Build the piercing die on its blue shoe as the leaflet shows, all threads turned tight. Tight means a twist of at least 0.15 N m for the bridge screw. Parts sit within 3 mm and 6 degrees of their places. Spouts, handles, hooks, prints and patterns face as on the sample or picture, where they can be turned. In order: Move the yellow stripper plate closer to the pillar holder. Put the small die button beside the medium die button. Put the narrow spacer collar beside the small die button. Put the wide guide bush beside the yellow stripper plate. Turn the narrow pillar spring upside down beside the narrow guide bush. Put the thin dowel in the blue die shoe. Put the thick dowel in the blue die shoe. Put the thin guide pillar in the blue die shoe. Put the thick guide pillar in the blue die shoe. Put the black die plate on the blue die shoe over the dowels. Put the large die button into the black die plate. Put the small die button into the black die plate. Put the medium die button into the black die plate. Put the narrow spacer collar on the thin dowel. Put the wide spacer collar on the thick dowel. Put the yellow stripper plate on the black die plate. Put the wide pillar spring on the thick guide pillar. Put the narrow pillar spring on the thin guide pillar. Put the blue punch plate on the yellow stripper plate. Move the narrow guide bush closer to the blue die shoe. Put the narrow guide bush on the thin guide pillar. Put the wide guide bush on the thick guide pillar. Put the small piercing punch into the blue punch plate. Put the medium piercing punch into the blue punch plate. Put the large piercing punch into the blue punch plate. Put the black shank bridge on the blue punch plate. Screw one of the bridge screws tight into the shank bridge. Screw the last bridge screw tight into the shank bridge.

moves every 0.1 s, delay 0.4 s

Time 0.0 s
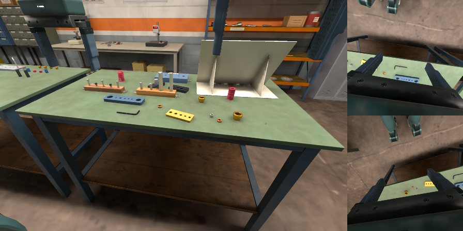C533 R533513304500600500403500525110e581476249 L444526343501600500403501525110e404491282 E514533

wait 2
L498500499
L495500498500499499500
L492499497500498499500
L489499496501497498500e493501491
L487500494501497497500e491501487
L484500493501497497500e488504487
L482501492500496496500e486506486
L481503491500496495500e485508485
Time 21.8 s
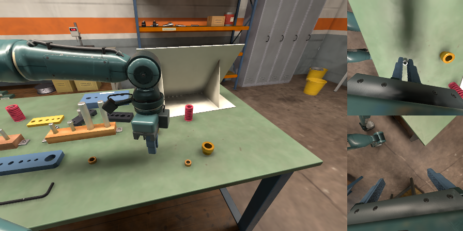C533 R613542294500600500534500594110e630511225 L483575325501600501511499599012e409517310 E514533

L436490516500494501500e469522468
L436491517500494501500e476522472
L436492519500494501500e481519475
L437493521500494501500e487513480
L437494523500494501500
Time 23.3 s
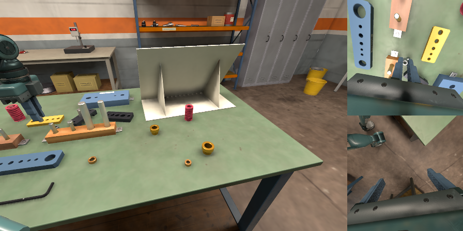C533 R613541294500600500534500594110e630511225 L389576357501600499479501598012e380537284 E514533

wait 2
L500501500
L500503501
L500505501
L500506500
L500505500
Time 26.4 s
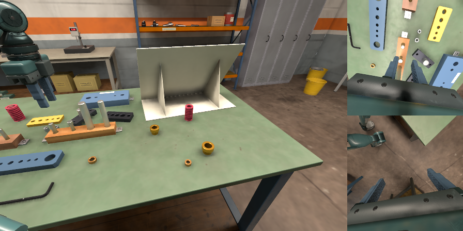C533 R613541294500600500534500594110e630511225 L419552349499600501487499599033e384529289 E514533

L564495481499505499500e523480519
L564497481499506499500e527481521
L565499481499506499500e531481522
L565501481500506499500e537480522
L565503481500506499500e540482521
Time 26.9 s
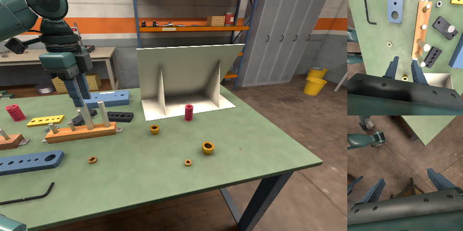C533 R613541294500600500534500594110e630511225 L450548339499600501496499600033e394520297 E514533

L565507481499506499500e544483520
L564512482499506499500
L561519482500505499500
L555531484500505499500
L547542487499505499500e539507516
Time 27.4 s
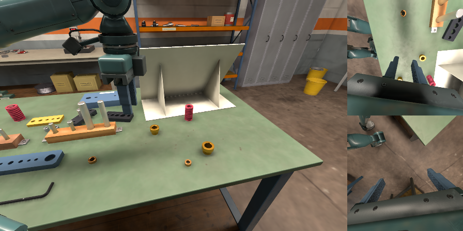C533 R613541294500600500534500594110e630511225 L485549329499600500508500600033e414509309 E514533

L533551491499503499500e528512513
L519553495
L509546497500501498500
L503534499
L501518500
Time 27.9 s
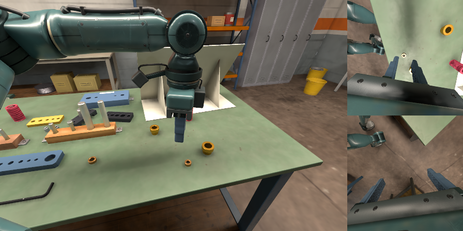C533 R613541294500600500534500594110e630511225 L511567321499600500516500599033e436511318 E514533

L500506500
hold
hold
L502504502
L503508503
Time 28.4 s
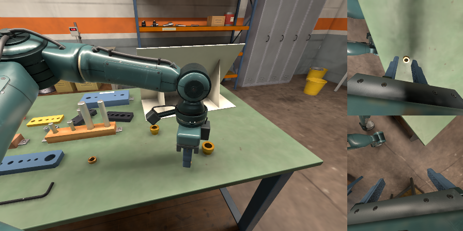C533 R613541294500600500534500594110e630511225 L513582320500600500517500599033e439517321 E514533

L502511502
L501511501500500500475
L500507500
hold
hold
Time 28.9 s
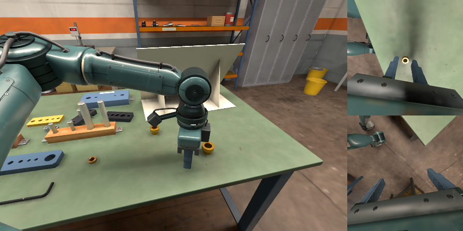C533 R613541294500600500534500594110e630511225 L514585321500600500517500599033e440519322 E514533

hold
hold
hold
hold
L500484501e500489496
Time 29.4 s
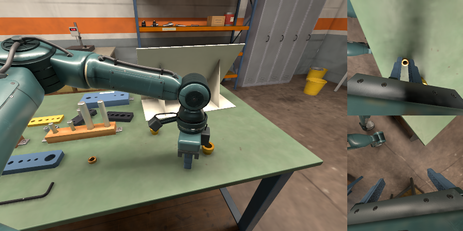C533 R613541294500600500534500594110e630511225 L514587321500600500517500599017e440520322 E514533

L499467501
L496453501
L490444503
L480442505500499501500e482478486
L469447508500498501500e475481484
L456458512500496500500e464491484
L446471514500495500500e457501484
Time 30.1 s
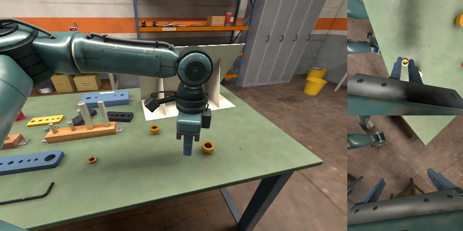C533 R613541294500600500534500594110e630511225 L512567322501600500517500599017e436512318 E514533

L440483515500495501500e454508483
L438491516499495501500e455513482
L437498517499495501500e456518481
L436502518500495501500e459520479
L436505517501495501500e463521478
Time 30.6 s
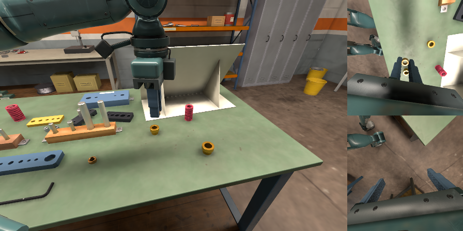C533 R613541294500600500534500594110e630511225 L487547328500600501510499600017e416509309 E514533

L436507517501495501500e467522478
L437509517500495501500e472522479
L437511517500495501500e476521479
L437512517500494501500
L437513518500494501500
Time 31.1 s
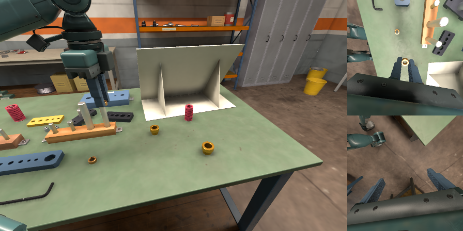C533 R613542294500600500534500594110e630512225 L452548337501600500501500600017e394520298 E514533

L437515518500495501500
L438517517500495501500
L438520517501495501500
L439523517501495501500
L442528516500494501500
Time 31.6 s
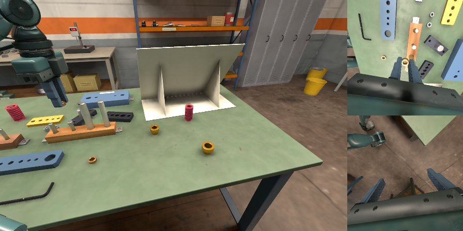C533 R613541294500600500534500594110e630511225 L414555348501600500490501599017e383531288 E514533

L446533515500495501500
L458540512501497502500e498505497
L472544508501498502500
L486538505
L494529502
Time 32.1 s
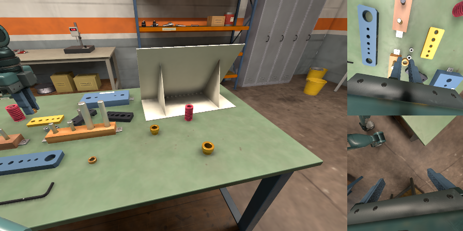C533 R613541294500600500534500594110e630511225 L385567355501600499481501598017e381537284 E514533

L499515501
hold
hold
hold
L500501500
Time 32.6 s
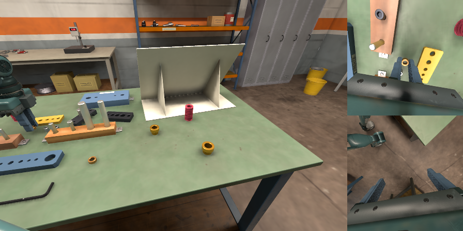C533 R613541294500600500534500594110e630511225 L378585357500600500479500598017e380539283 E514533

L500503500
L500504500
L500504500
L500505500
L500505500
L500504500
L500500500
